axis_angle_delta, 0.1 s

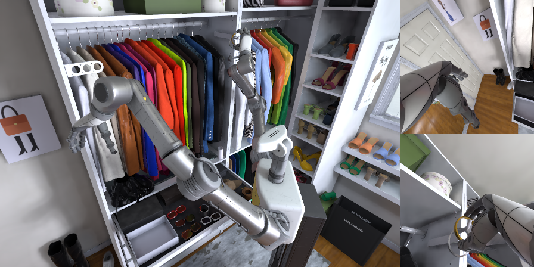R 276 -631 1044, 40 -92 0, -32 -14 94, 61, tips 12 10 134, 25 86 135, 6 90 135, -11 85 131. L 698 237 820, 0 0 -100, -100 0 0, 104, tips 9 10 133, 25 -112 135, 6 -113 135, -11 -113 131. Camera 269 774 1234, 13 -85 -52, -99 -16 0

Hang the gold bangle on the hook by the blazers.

right position: 0.3 -0.7 -1.2; rotation: -0.83 -0.17 0.54 0.2; gripper: 4.6; thumb: 0.0 1.4 -0.1; index: 0.0 -0.7 -0.1; middle: 0.0 -0.4 -0.1; ring: 0.0 -0.1 0.1
left position: 0.0 0.0 0.0; rotation: -0.68 -0.74 -0.01 0.1
